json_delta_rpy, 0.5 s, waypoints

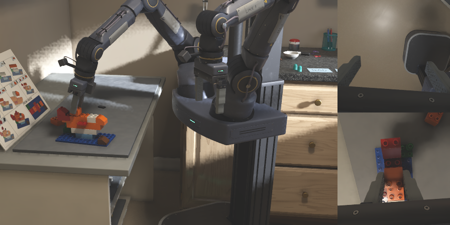R 596 -29 126, 24 -18 -96, -60 -80 0, 30. L 301 391 241, 0 0 -100, 0 -100 0, 110. Base. Camera 879 1396 632, -39 -86 -34, -91 41 1

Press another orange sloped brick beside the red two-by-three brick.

{"right": {"position": {"x": -1.3, "y": 0.2, "z": -11.6}, "grip": 0.00}, "left": {"position": {"x": -0.1, "y": -0.1, "z": 0.0}, "rotation": {"roll": 0.1, "pitch": -0.1, "yaw": 0.0}}, "base": {"forward": -0.1, "left": -0.1, "turn_left": 0.0}}
